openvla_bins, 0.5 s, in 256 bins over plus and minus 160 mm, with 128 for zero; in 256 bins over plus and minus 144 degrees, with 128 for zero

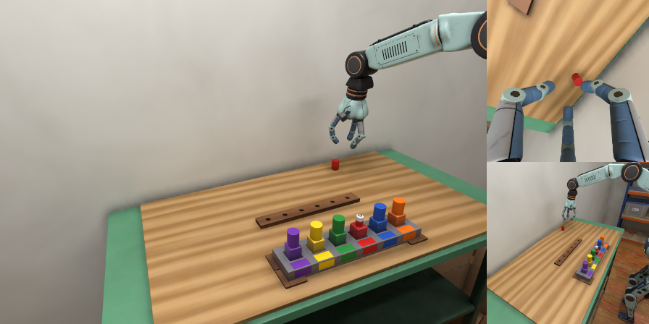R 343 -73 1028, -1 85 53, -40 -49 77, 48, tips 0 -32 147, 28 16 147, -28 16 147. Base. Camera 1376, -6 -91 -42

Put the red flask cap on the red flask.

127 156 176 130 107 115 86 128 128 128 128 128 128 128 128 128 128 128 128
